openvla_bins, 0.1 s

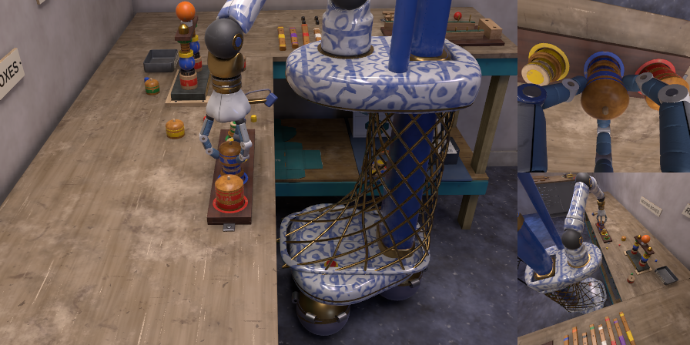R -60 -46 1138, 2 84 54, -37 51 -78, 45, tips 0 -29 145, 27 16 146, -27 15 145. Base. Camera 1517, -2 -83 -55

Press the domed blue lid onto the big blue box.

127 132 131 128 128 128 54 128 128 128 128 128 128 128 128 128 128 128 128
